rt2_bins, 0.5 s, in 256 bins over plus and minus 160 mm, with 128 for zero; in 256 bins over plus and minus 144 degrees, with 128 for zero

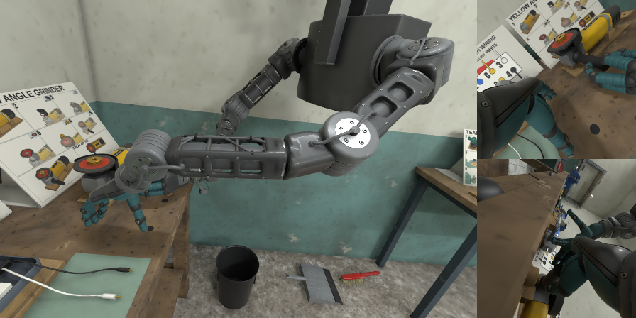R 665 -27 58, 89 -45 -12, 46 87 18, 37, tips 15 21 124, 24 73 125, 6 74 125, -10 41 61. L 721 112 52, 0 1 -100, -78 62 1, 96, tips 15 12 123, 21 -106 124, 4 -106 125, -13 -107 122. Base. Camera 679 575 427, -43 -80 -43, -90 43 10

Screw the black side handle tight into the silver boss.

0 128 129 128 89 147 126 167 128 129 128 128 127 128 128 128 128 128 128 130 128 128 128 128 128 128 0 128 128 128 128 128 128 128 128 128 128 128 128 128 128 128
